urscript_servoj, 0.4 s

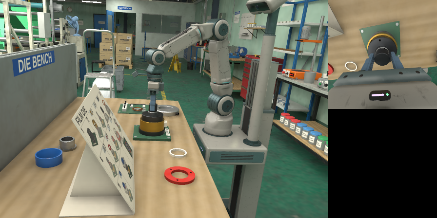R joints -19 6 6 112 -1 61 31, 430 166 134, 0 0 -100, -11 -99 0, 48. Torso joints 428. Base. Camera 499 1352 471, -10 -96 -28, -99 8 6
servoj([-0.3262, 0.1102, 0.1021, 1.9586, -0.0111, 1.0719, 0.5442])
rq_move(144)
set_torso([0.428])
set_base([0.000, 0.000, 0.0000])

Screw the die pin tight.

servoj([-0.2664, 0.1104, 0.1717, 1.9585, -0.0279, 1.0711, -0.3875])
set_base([0.000, 0.000, -0.0001])
